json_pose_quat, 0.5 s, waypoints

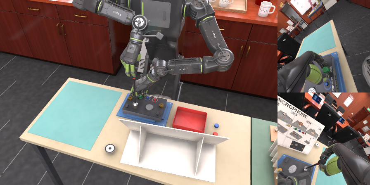R 474 7 1083, 0 0 -100, 99 -16 0, 13, tips 15 33 124, 24 60 125, 6 61 125, -10 42 56, -22 42 51. L 392 6 861, 0 0 -100, -34 94 0, 20, tips 15 -28 124, 24 -63 126, 7 -64 125, -10 -40 66, -21 -39 59. Base. Camera 1281 319 1789, -68 -24 -69, -32 95 -2
{"right": {"position": [0.474, 0.007, 1.083], "rotation": [0.001, -0.761, -0.649, -0.002], "gripper": 0.013, "thumb": [0.015, 0.033, 0.124], "index": [0.024, 0.060, 0.125], "middle": [0.006, 0.061, 0.125], "ring": [-0.010, 0.042, 0.056], "little": [-0.022, 0.042, 0.051]}, "left": {"position": [0.392, 0.006, 0.861], "rotation": [0.000, 0.174, -0.985, 0.000], "gripper": 0.020, "thumb": [0.015, -0.028, 0.124], "index": [0.024, -0.063, 0.126], "middle": [0.007, -0.064, 0.125], "ring": [-0.010, -0.040, 0.066], "little": [-0.021, -0.039, 0.059]}, "base": [0.000, 0.000, 0.000]}

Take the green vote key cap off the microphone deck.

{"right": {"position": [0.472, 0.005, 1.083], "rotation": [0.001, -0.375, -0.927, 0.000], "gripper": 0.000, "thumb": [0.016, 0.049, 0.119], "index": [0.022, 0.053, 0.123], "middle": [0.006, 0.053, 0.122], "ring": [-0.010, 0.042, 0.057], "little": [-0.021, 0.041, 0.052]}, "left": {"position": [0.392, 0.007, 0.861], "gripper": 0.002, "thumb": [0.015, -0.038, 0.122], "index": [0.023, -0.055, 0.124], "middle": [0.006, -0.058, 0.124], "ring": [-0.010, -0.040, 0.065], "little": [-0.021, -0.039, 0.058]}}
